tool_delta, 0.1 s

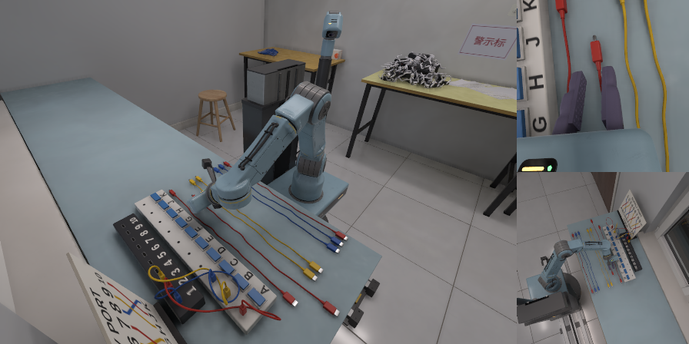R -166 516 552, -58 62 54, 68 0 73, 19. Base. Camera 555, 1 60 80, 100 -2 0

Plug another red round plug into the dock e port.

R501500503 B500500500
